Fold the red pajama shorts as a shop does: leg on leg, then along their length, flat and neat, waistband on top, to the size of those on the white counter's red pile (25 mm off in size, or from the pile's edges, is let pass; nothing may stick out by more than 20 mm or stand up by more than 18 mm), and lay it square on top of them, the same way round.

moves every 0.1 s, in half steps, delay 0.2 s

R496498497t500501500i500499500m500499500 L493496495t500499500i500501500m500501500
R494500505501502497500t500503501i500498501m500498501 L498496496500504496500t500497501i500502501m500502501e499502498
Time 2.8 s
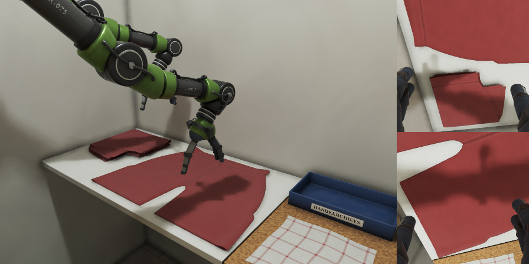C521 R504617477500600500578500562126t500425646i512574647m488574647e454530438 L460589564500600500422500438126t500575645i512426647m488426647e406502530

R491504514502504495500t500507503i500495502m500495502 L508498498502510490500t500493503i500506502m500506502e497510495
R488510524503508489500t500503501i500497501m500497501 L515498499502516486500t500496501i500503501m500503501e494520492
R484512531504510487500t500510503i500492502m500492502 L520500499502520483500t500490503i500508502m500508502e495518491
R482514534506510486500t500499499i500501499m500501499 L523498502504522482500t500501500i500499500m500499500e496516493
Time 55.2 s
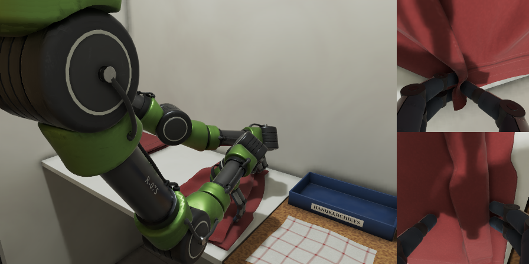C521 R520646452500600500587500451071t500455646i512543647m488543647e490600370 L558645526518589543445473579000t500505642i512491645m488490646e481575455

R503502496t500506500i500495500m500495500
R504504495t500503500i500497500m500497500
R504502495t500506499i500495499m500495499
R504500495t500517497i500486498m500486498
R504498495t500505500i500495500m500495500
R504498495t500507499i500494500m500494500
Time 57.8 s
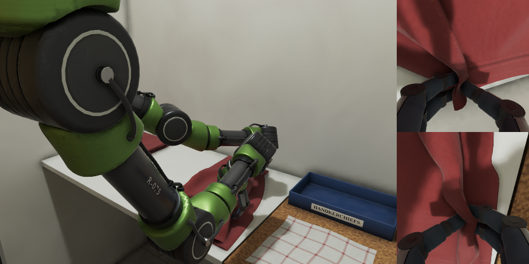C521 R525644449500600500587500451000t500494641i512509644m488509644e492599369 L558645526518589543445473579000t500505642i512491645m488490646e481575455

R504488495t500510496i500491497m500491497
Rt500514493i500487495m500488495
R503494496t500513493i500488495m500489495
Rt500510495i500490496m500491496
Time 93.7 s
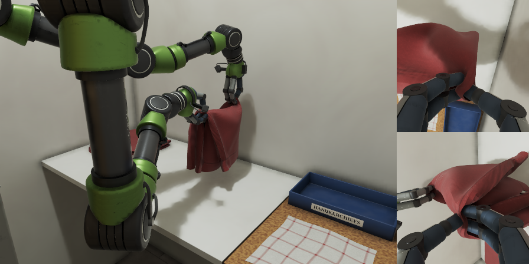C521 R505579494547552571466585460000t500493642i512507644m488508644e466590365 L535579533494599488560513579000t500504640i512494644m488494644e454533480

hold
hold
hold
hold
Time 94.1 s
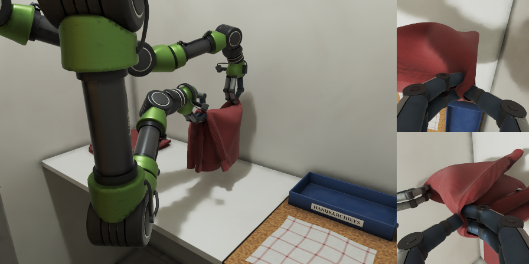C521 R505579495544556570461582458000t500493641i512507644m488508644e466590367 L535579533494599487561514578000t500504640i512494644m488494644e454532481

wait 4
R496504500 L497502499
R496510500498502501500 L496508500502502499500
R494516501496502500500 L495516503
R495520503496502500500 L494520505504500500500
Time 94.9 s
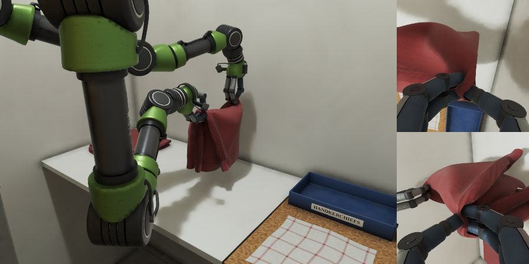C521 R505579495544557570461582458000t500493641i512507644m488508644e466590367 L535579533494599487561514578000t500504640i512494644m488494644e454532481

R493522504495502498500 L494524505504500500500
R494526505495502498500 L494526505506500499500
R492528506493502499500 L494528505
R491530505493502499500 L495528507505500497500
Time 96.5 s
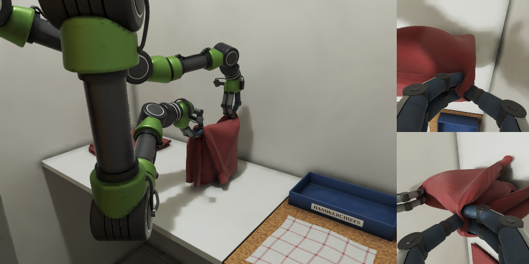C521 R503594498547563562460578451000t500493641i512507644m488508644e466590370 L534594537495600494562508578000t500504640i512494644m488494644e452538480

hold
B500505500
B500513500
B499524500
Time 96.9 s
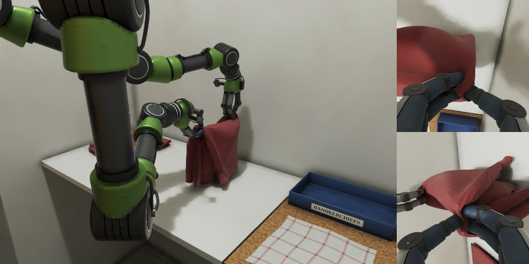C521 R503594498547563562460578451000t500493641i512507644m488508644e466590370 L534594537495600494562508578000t500504640i512494644m488494644e452538480

B499534500
B499544500
B499552500
B498559500
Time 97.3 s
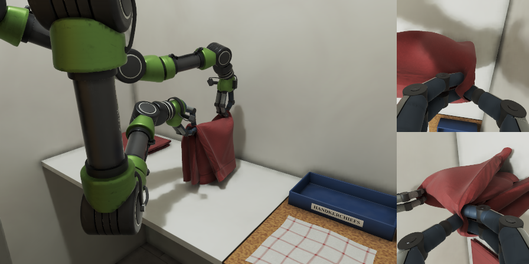C521 R497594502547563562460578451000t500493641i512507644m488508644e459590376 L527594541495600494562508578000t500504640i512494644m488494644e445538485

B498564499
B498567499
R496498497 B498569500
B498569500
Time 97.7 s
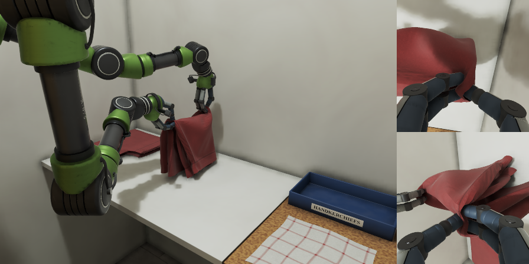C521 R474594520547563561460578451000t500493641i512507644m488508644e440590390 L505594559495600494562508578000t500504640i512494644m488494644e426538500

B498569500
B498566500
B498561500
B499555500
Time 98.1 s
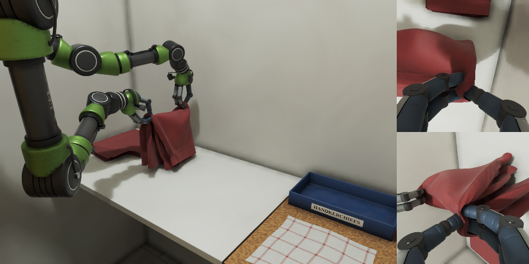C521 R454594535548563561460578451000t500493641i512507644m488508644e418590407 L485594574495600494562508578000t500504640i512494644m488494644e404538517

B499548500
B499540500
B499530500
B499520500
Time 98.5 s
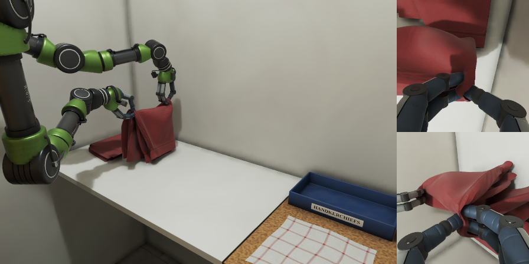C521 R433594551548563561460578451000t500493641i512507644m488508644e399590422 L464594590495600494562508578000t500504640i512494644m488494644e385538532

B500509500
hold
hold
hold
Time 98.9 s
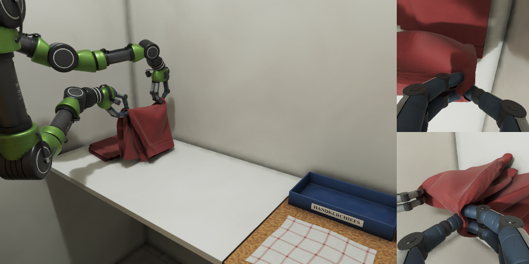C521 R427594556548563561460578451000t500493641i512507644m488508644e391590428 L459594595495600494562508578000t500504640i512494644m488494644e377538537

hold
hold
hold
hold
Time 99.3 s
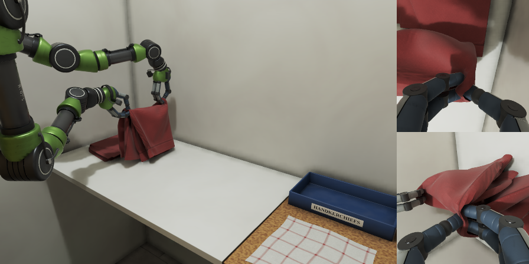C521 R429594555547563561460578451000t500493641i512507644m488508644e392590428 L460594594495600494562508578000t500504640i512494644m488494644e378538537

hold
hold
hold
hold
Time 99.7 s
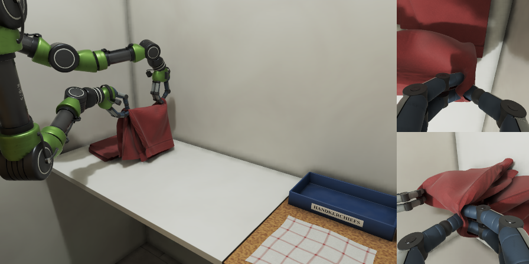C521 R428594555547563561460578451000t500493641i512507644m488508644e392590428 L459594594495600494562508578000t500504640i512494644m488494644e378538538

hold
hold
hold
hold
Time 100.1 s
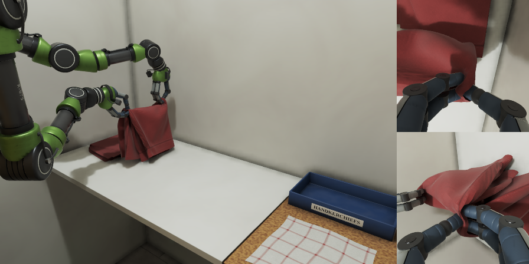C521 R428594555547563561460578451000t500493641i512507644m488508644e392590428 L459594594495600494562508578000t500504640i512494644m488494644e378538537

hold
hold
hold
hold
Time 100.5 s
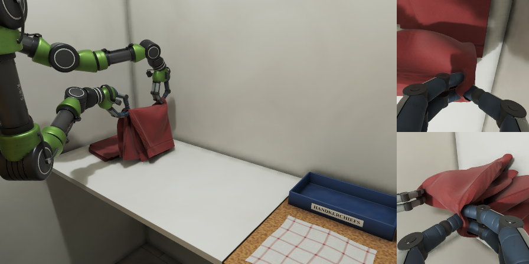C521 R428594555547563561460578451000t500493641i512507644m488508644e392590428 L459594594495600494562508578000t500504640i512494644m488494644e378538537

hold
hold
hold
hold
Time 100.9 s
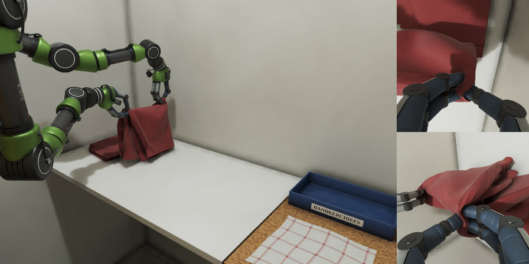C521 R428594555547563561460578451000t500493641i512507644m488508644e392590428 L459594594495600494562508578000t500504640i512494644m488494644e378538537

hold
hold
hold
hold
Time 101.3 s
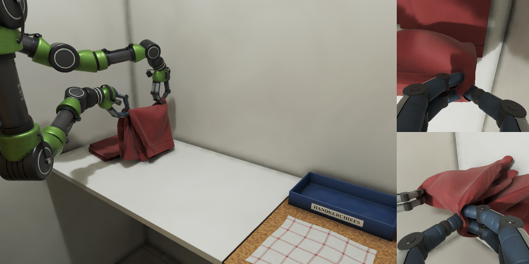C521 R428594555547563561460578451000t500493641i512507644m488508644e392590428 L459594594495600494562508578000t500504640i512494644m488494644e378538537

hold
hold
hold
hold
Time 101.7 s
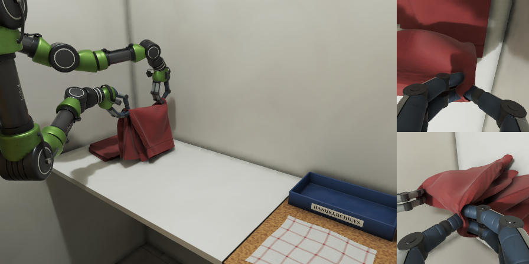C521 R428594555547563561460578451000t500493641i512507644m488508644e392590428 L459594594495600494562508578000t500504640i512494644m488494644e378538537

hold
hold
R493502504 L492500502
R488504508 L486504507
R482508514500498500500 L481508512
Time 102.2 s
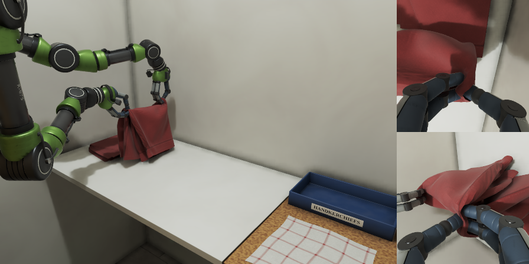C521 R428594555547563561460578451000t500493641i512507644m488508644e392590428 L459594594495600494562508578000t500504640i512494644m488494644e378538537

R480508515498498501500 L478508514
R477512516 L477510516
R477512516 L474510515501500502500
R475514517499500503500 L475514517
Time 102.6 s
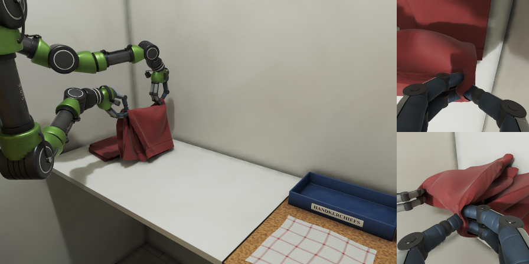C521 R426595557547563562460578451000t500493641i512507644m488508644e392590429 L457595596495600494562508578000t500504640i512494644m488494644e376539538

R475514517 L473514518
R473516518499500503500 L472516519
R472518519499498503500 L472518519503500501500
R471520522 L472518519
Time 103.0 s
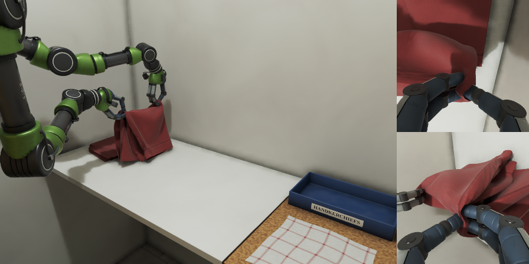C521 R423598560546564561459577450000t500493641i512507644m488508644e391589432 L454597599494600494562508578000t500504640i512494644m488494644e374541539

R471520522497500504500 L470522520
R471522522497500504500 L469522523
R469524523 L469524523503500501500
R469526523499498503500 L469524523
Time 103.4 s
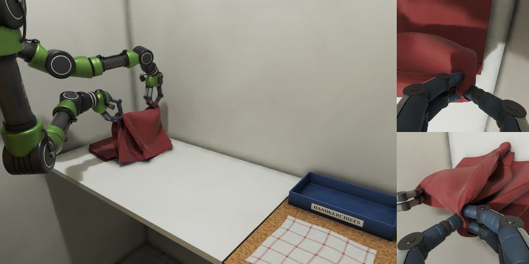C521 R418601564545565561459576449000t500493641i512507644m488508644e391589435 L449601603494600495562508578000t500504640i512494644m488494644e371544540

R469528523499500503500 L468528521503500501500
R469530523498500505500 L468528521503500501500
R469530523 L468530521504500500500
R469532523 L469530523505500502500
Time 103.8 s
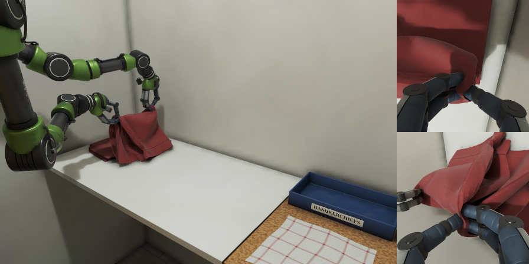C521 R413606568544567560458574448000t500493641i512507644m488508644e390588439 L444605607493600496562507578000t500504640i512494644m488494644e369547542

R469532523499498503500 L467532524
R469532523499498503500 L467532524505500502500
R469532523497498504500 L468532521
R469532523 L470532520507502501500
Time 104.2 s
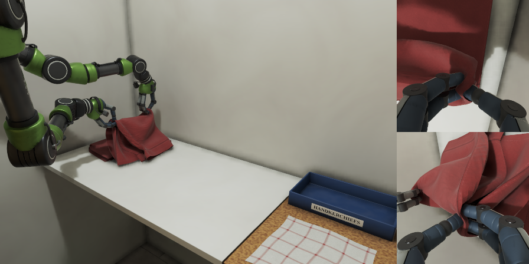C521 R408611572543568560456573448000t500493641i512506644m488508644e388587444 L439611611493600498562506578000t500504640i512494644m488494644e366549542

R469530523497500504500 L468532521507502501500
R471532522 L468532521507500501500
R471530522500500504500 L470530520507500501500
R472530519499498503500 L472530519508500503500
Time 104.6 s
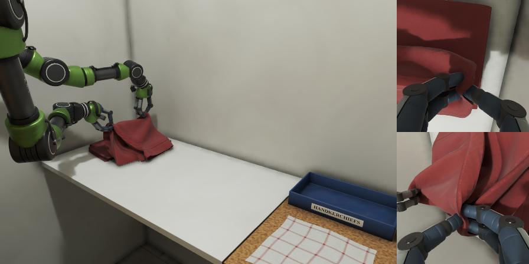C521 R403617576541569559455572447000t500493641i512506644m488508644e387586449 L434617615492600501562504578000t500504640i512494644m488494644e363552543

R472528519499498503500 L472530519508500503500
R473528518499498503500 L473528518510500502500
R474526520 L473524518509500500500
R476526519499500503500 L474524515509502500500
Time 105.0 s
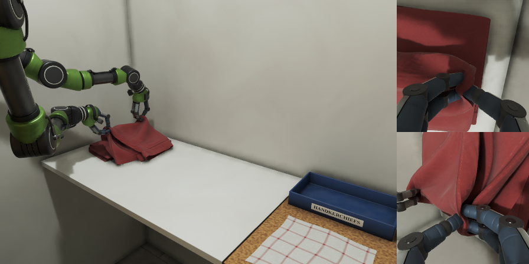C521 R398622580540570559455571446000t500493641i512506644m488508644e385584453 L429622619491599505562502578000t500504640i512494644m488494644e361553543

R475524517499500503500 L474522515507502501500
R477522516 L476522515507500501500
R479520515499500503500 L478520514507500501500
R480518515499500503500 L480518513507500501500
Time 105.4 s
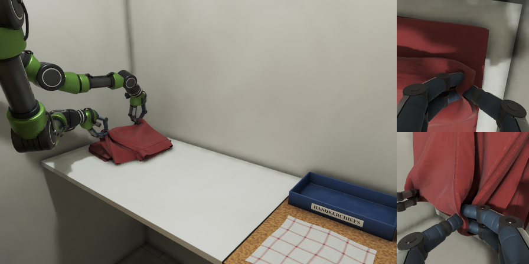C521 R395627583539571558454570445000t500493641i512506644m488508644e383582458 L425627622491599510563498578000t500504640i512494644m488494644e358556543

R481516512 L481516512507500501500
L486510507505500502500
hold
R497500499
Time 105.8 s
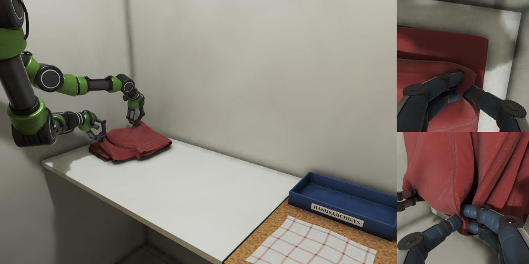C521 R391631586538572558453569445000t500493641i512506644m488508644e381580463 L422630625490599513562496578000t500504640i512494644m488494644e357557543

hold
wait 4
R503498496 L502496495
hold
hold
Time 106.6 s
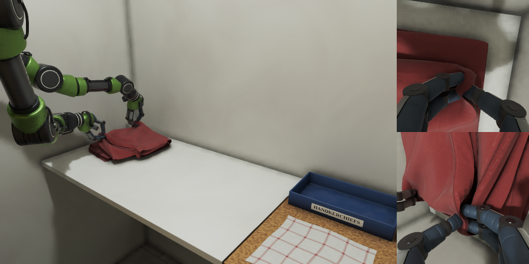C521 R390631587538572558453569445000t500493641i512506644m488508644e381580464 L421631626490598515562495578000t500504640i512494644m488494644e356557543

hold
hold
R500496500 L497496499502500499500
R498496501498498501500 L496496502
R497494504 L495494503504500498500
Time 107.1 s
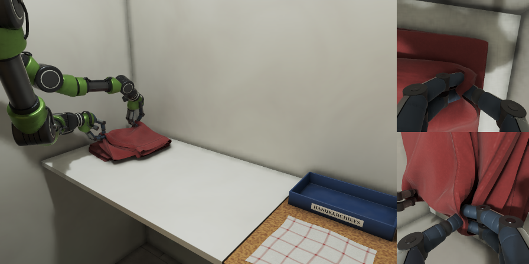C521 R391631587538572558453569445000t500493641i512506644m488508644e381580463 L421631625490598515562495578000t500504640i512494644m488494644e357557543

R496492505 L494494505504500500500
R494492505 L494492505506500499500
R494492505 L493492508506500499500
R494494505 L493492508505500497500
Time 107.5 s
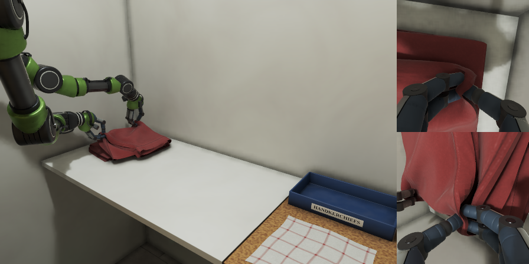C521 R390631587537573558453568444000t500493641i512506644m488508644e381580464 L421631626490598516562493578000t500504640i512494644m488494644e356558543

R495494507 L491492509505498497500
R493494508 L490492507506498499500
R493494508499500498500 L490494507508500498500
R493494508 L491494509508500498500
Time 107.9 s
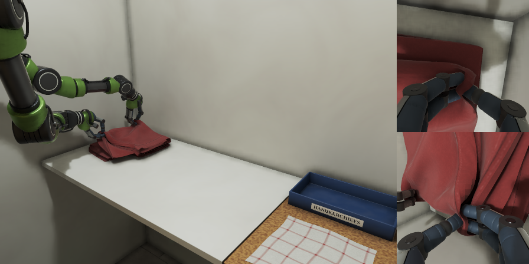C521 R389630589537573558453568444000t500493641i512506644m488508644e381579465 L420630628491598519562491578000t500504640i512494644m488494644e355559542

R493496508 L491496509508500498500
R493498508500498500500 L491498509
R493500508 L490500507506500499500
R493502508 L490502507506500499500
